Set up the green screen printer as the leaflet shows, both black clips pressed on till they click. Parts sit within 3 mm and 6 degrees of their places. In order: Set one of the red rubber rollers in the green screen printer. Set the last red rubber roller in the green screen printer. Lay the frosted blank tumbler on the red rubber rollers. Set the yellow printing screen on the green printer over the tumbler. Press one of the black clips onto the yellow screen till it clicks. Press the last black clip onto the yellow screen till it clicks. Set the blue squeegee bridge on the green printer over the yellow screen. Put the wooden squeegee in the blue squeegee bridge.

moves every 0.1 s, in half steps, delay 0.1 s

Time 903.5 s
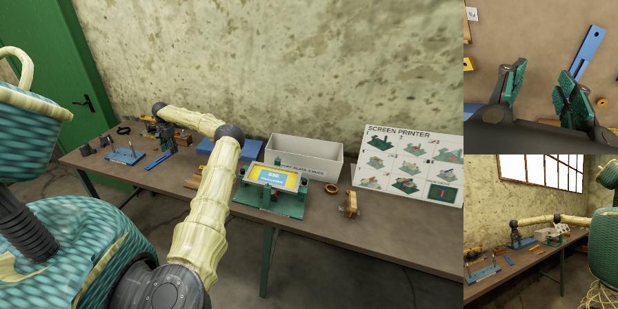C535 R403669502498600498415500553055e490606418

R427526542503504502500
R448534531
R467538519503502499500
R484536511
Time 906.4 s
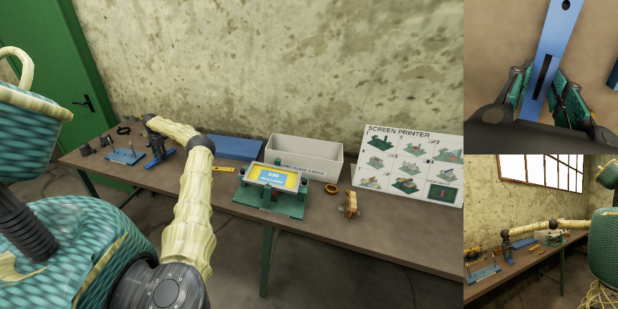C535 R386684511499600500417499555035e468614421

R567434468
R584452460500498500500
R592466454497496501500
R595474453497496501500
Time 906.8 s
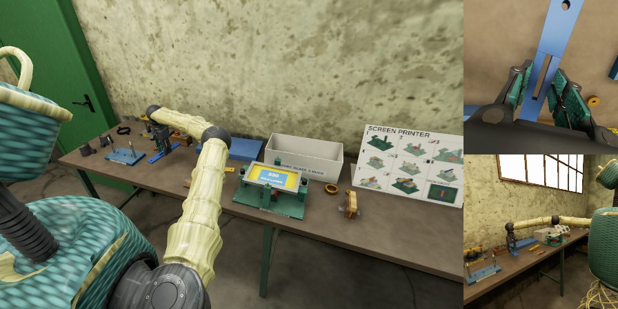C535 R399672505499600501416499554035e484607419

R598478452498496499500
R598478452498496499500
R598476452497496501500
R598478452497496501500
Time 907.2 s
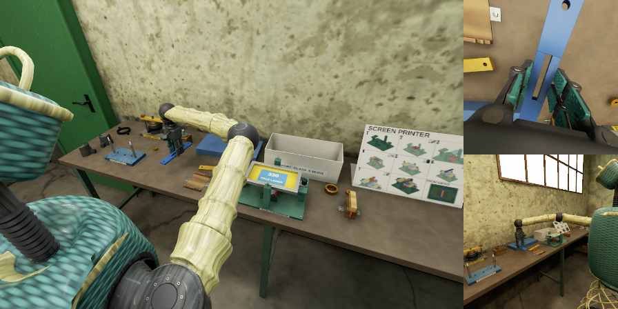C535 R422667493499600501414499551035e515602411

R598478452498496499500e597492454
R598476452498496499500
R598476452
R596476451498498499500
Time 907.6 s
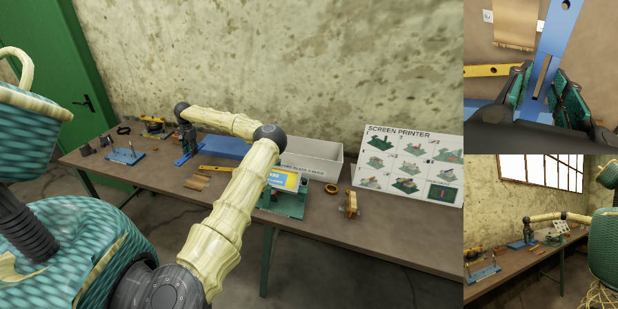C535 R441663484499600500413499549035e531600403

R596478451498496499500
R595478453497496501500
R596478451497496501500
R595478453498496499500e572498434
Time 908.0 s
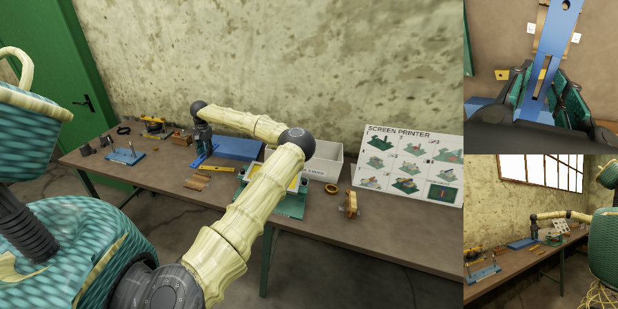C535 R462658474499600500412499547035e549597390

R595476453498496499500e568500432
R597476454500496500500e566498428
R598476452e563498426
R596478451498496499500e558502425
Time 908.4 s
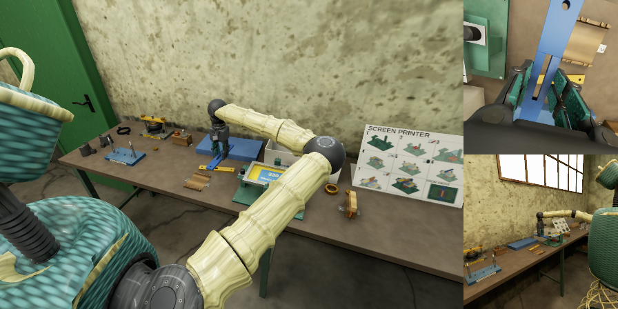C535 R486653462498600500410499544035e568597370

R595478453e554502425
R595478453498496499500e550500423
R595478453e549506422
R596478451498498499500
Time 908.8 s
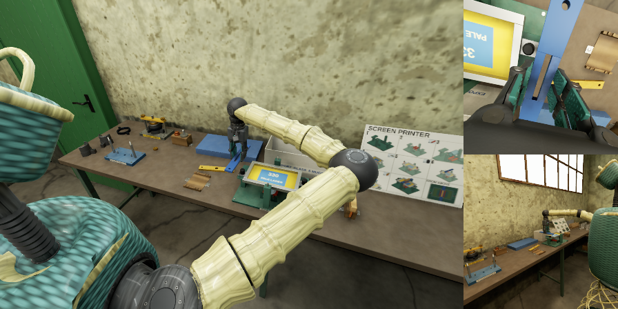C535 R507648452499600499409499541035e580598353

R596478451498496499500
R594478455
R585480458498496499500
R575484462
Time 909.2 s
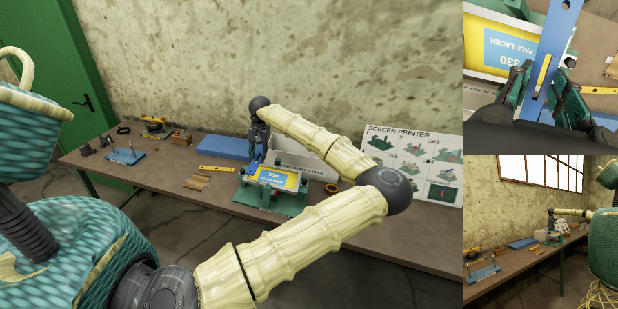C535 R528644442499600499408499539035e588599336

R558504470500498500500
R540522480
R520528491e509520482
R506522499
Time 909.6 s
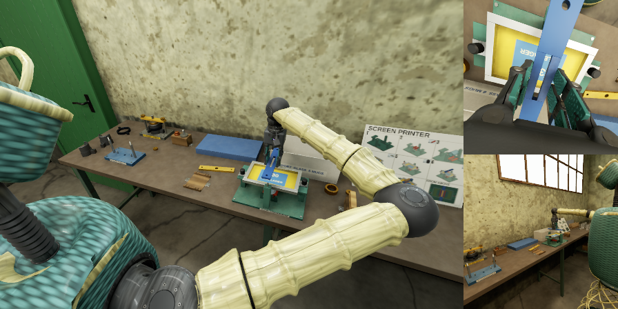C535 R540645436498600499407499538035e591601328

R500510500
hold
hold
hold
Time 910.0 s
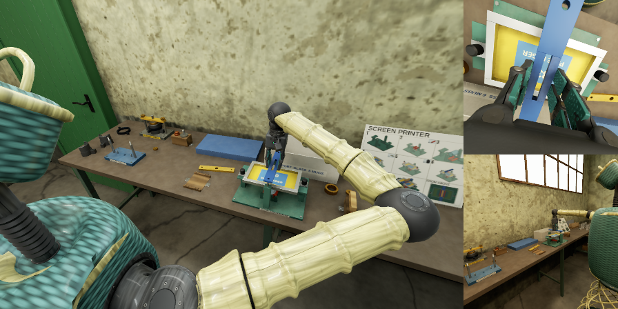C535 R541648436499600499407499538035e591603327

R496510502499500497500
R495522504
R496526502499500497500
R500522500
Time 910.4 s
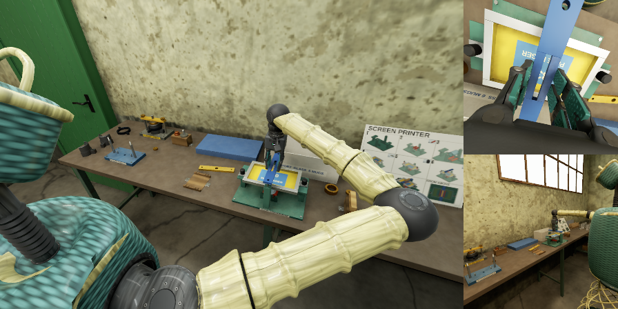C535 R540652436500600499407500538035e591604328

R498520499
R498518499
R497510501
hold
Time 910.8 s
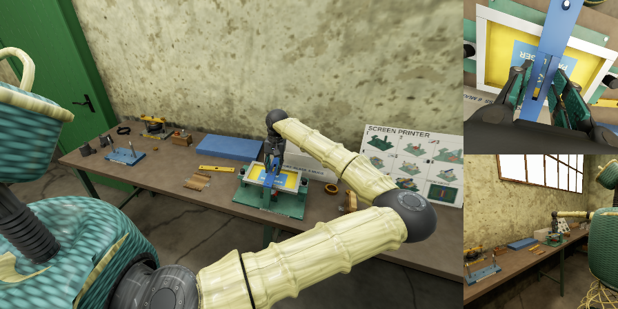C535 R540656436500600498407501538035e591605328

hold
R500500500500500500512
hold
hold
